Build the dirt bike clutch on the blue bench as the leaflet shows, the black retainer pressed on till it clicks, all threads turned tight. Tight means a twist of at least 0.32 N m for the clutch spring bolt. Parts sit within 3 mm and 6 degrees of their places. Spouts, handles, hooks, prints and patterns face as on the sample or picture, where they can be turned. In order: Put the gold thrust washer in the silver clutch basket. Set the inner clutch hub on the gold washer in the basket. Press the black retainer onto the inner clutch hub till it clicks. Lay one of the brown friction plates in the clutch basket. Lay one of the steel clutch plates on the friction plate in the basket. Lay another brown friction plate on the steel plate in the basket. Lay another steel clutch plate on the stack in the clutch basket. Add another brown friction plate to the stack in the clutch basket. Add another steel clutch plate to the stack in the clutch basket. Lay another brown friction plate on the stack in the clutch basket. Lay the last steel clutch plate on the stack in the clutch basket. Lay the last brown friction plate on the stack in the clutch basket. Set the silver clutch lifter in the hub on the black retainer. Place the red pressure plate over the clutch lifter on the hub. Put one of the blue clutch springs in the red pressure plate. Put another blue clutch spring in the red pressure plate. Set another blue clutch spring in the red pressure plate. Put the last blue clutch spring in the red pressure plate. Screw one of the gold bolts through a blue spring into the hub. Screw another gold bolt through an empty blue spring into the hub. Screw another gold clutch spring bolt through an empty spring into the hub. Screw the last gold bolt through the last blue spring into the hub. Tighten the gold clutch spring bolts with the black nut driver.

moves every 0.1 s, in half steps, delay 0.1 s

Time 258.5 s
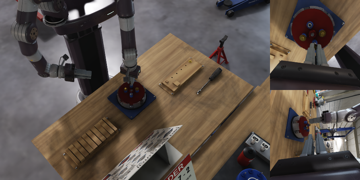C555 R438783473598520500520402499012e379703472 L488802474500600501408499540009e484683508

L501506503
L501504503
hold
hold
L501500504
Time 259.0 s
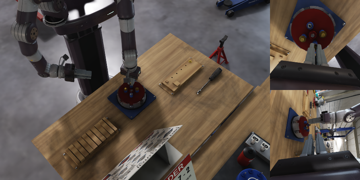C555 R438783473598520500520402499012e379703472 L488803474500600501408499540009e484684508

hold
L499500502
L499500502
L501500503
L501504503
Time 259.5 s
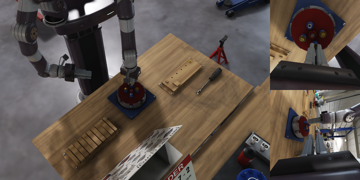C555 R438783473598520500520402499012e379703472 L488803474500600501408499540009e484685508

L499508502
L499510502
L501508503
L501498503
hold
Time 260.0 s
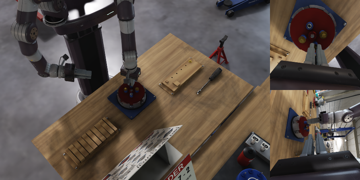C555 R438783473598520500520402499012e379703472 L488805475500600501408500540009e485686507

hold
hold
hold
hold
L499498502498544499500
L499498502497590501500
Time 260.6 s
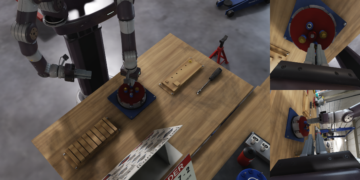C555 R438783473598520500520402499012e379703472 L488805475500600500414500551009e484686508

L499498502499606502500
L499498502499606502500
L499498502499606502500
L499498502499606502500
L499498502499606502500
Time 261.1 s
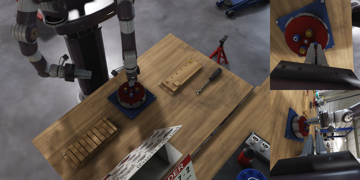C555 R438783473598520500520402499012e379703472 L488805475500600500496500600009e484686508

L499498502499608502500
L499498502499608502500
L499498502500608500500
L499498502500606500500
L499498502499608502500
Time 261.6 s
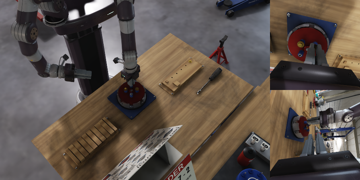C555 R438783473598520500520402499012e379703472 L488805474500600500583500556009e484686508

L499498502499606502500
L499498502500608500500
L499498504500608500500
L501498504500608500500
L501498504500608500500
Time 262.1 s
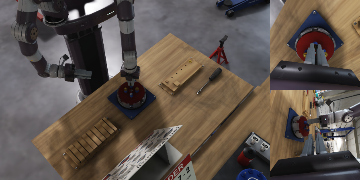C555 R438783473598521500521402499012e379703472 L488805474500600500592500460009e484686508

L501498504500606500500
L501498503500606500500
L501498503502608501500
L501498503502606501500
L501498503499606502500
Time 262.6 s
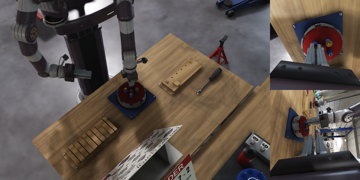C555 R438783473598520500520402499012e379703472 L488805475501600500516500401009e484686507

L501498503499608502500
L501498503500608500500
L501498503500608500500
L501498503500600500510
L501498503500564500506
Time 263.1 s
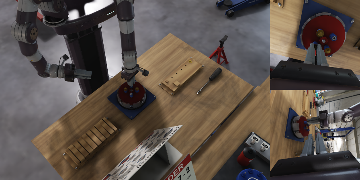C555 R438783473598520500520402499012e379703472 L488805475501600500426500432009e484686508

L501498503500524500500
hold
hold
hold
L499498502500454500500
L499498502500410500500
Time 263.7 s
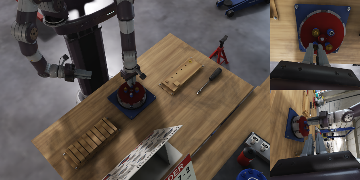C555 R438783473598520500520402499012e379703472 L488805475501600500422500437015e484686507

L499498502498394499500
L501498503498392499500
L501498504500394500500
L501498504500394500500
L501498503500392500500
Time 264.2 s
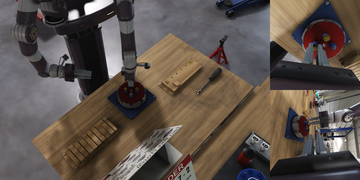C555 R438783473598520500520402499012e379703472 L488805475500600500509500400015e484686508

L499498502500392500500
L499498502500392500500
L501498503501392498500
L501498504501394498500
L499498504500394500500
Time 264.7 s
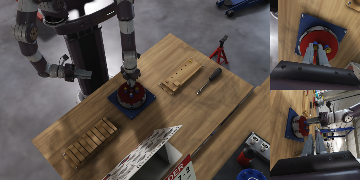C555 R438783473598520500520402499012e379703472 L488805474501600501589500455015e484686508

L499498502500392500500
L501498503500392500500
L501500503498392499500
L501500503498392499500
L499498502500392500500
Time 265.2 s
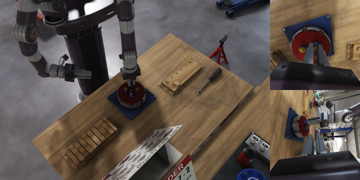C555 R438783473598520500520402499012e379703472 L488805474500600500586500552015e484686508

L499498502500394500500
L501498503500394500500
L501498504500394500500
L501498503501392498500
L501498503499392497500
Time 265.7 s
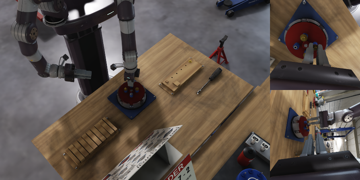C555 R438783473598520500520402499012e379703472 L488805475499600500502500600015e485686508

L499498502498392499500
L499498502500394500500
L501498503500394500500
L501498503498400499500
L501498503498438499500
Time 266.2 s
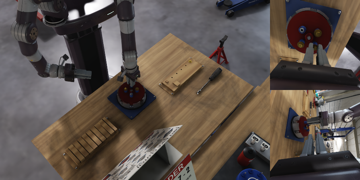C555 R438783473598520500520402499012e379703472 L488805474499600500417500556015e485686508

L499498504500478500500
hold
L501500503500500500485
hold
hold
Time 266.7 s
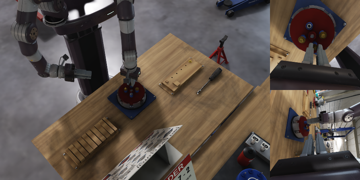C555 R438783473598520500520402499012e379703472 L488805474500600500408500539009e485686508

hold
L501498503500508500500
L501498503500546500500
L501498503500584500500
L499498502500602500500
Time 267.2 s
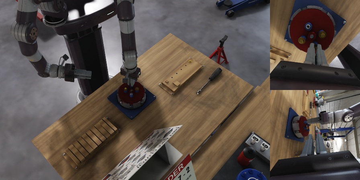C555 R438783473598520500520402499012e379703472 L488805474500600500425500567009e484686508

L499498502499608502500
L501498503499608502500
L501498503500608500500
L501498503500606500500
L499500502499606502500
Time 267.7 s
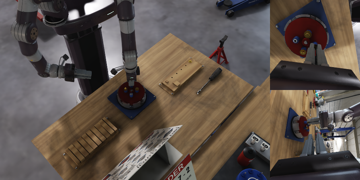C555 R438783473598520500520402499012e379703472 L488805475500600500516500599009e485686508

L499500502499608502500
L499500502500608500500
L499500502500608500500
L499500502500606500500
L499500502499608502500
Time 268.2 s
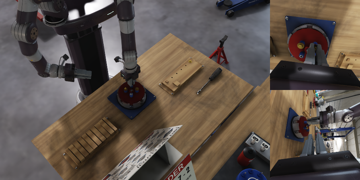C555 R438783473598520500520402499012e379703472 L488805475500600500588500548009e484686508

L499500502499608502500
L499500502500606500500
L499500502500606500500
L499500502500606500500
L499500502499608502500
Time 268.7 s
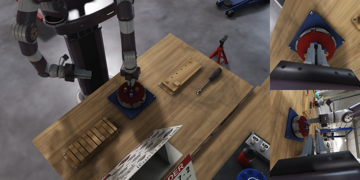C555 R438783473598521500521402499012e379703472 L488805475500600500587500451009e484686508

L499500502499608502500
L499500502500608500500
L499500502500606500500
L499500502499608502500
L499500502499606502500
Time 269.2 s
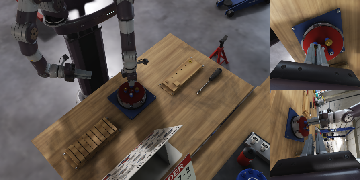C555 R438783473598520500520402499012e379703472 L488805475501600500505500400009e484686508

L499500502500606500500
L499500502500608500500
L499500502499600502510
L499500502499562502506
L501500503500524500500
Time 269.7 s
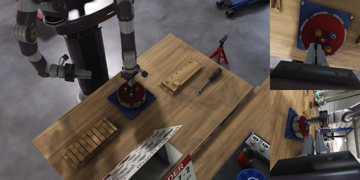C555 R438783473598520500520402499012e379703472 L488805474500600500422500437018e484686507

L501498503
hold
hold
L501498504500454500500
L501498503500410500500
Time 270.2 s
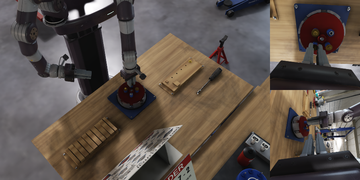C555 R438783473598520500520402499012e379703472 L488805475500600500428500430015e484686507

L501498503500394500500
L499498502500392500500
L499498502501392498500
L501498504501392498500
L501498504498394499500
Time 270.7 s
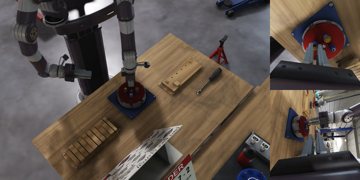C555 R438783473598520500520402499012e379703472 L488805474501600501520500402015e484686507

L501498503498394499500
L501498503500392500500
L501498503500392500500
L499498502500392500500
L499498502500392500500
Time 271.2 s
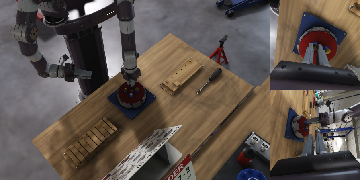C555 R438783473598520500520402499012e379703472 L488805474500600500594500465015e484686508

L499498504500394500500
L501498504500394500500
L501498503500392500500
L501500503500392500500
L501500503500392500500
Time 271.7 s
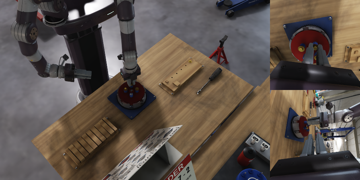C555 R438783473598520500520402499012e379703472 L488805475499600500580500560015e485686508

L499498502501392498500
L499498502501392498500
L499498502498394499500
L501498503498394499500
L501498503500394500500
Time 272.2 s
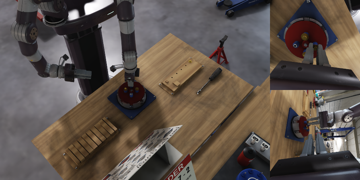C555 R438783473598520500520402499012e379703472 L488805474500600500492500600015e484686507

L501498503500394500500
L501498503498392499500
L501498503499392497500
L499498502500400500500
L499498502500438500500
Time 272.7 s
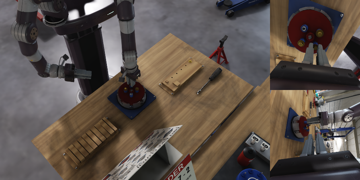C555 R438783473598520500520402499012e379703472 L488805474500600500413500549015e484686508

L501498503500478500500
hold
L501498504500500500485
hold
hold
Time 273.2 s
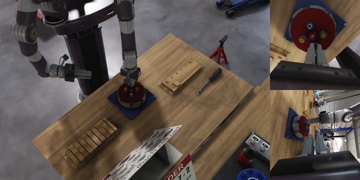C555 R438783473598520500520402499012e379703472 L488805474500600500408500539009e484686508

hold
L499500502500508500500
L499500502500544500500
L499500502499586502500
L499500502499604502500
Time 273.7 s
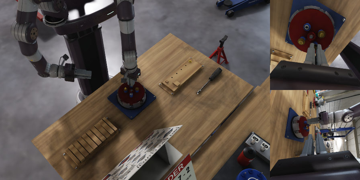C555 R438783473598520500520402499012e379703472 L488805474500600500425500567009e484686507

L499500502499608502500
L501500503500608500500
L501500503500606500500
L501500503499606502500
L499500502499608502500
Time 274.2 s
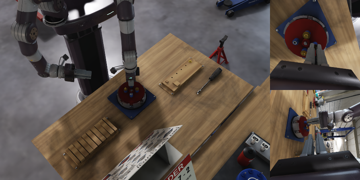C555 R438783473598520500520402499012e379703472 L488805475500600500516500599009e485686508

L499500502500608500500
L499500502500606500500
L499500502500606500500
L499500502500608500500
L499500502499608502500
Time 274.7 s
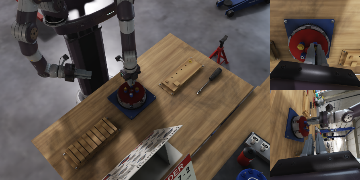C555 R438783473598520500520402499012e379703472 L488805475500600500592500539009e484686507

L499500502501608503500
L499500502500608500500
L499500502500608500500
L499500502500606500500
L499500502499608502500
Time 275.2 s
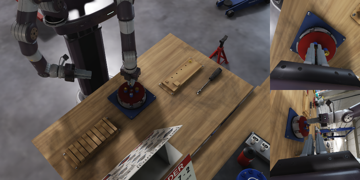C555 R438783473598521500521402499012e379703472 L488805475501600501582500443009e484686507

L499500502499608502500
L499500502500606500500
L499500502500606500500
L499500502499608502500
L499500502499606502500
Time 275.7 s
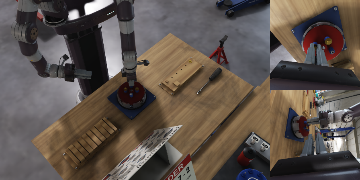C555 R438783473598520500520402499012e379703472 L488805475501600500496500400009e484686507

L499500502500608500500
L499500502500608500500
L499500502499600502510
L499500502499562502506
L499500502500522500500
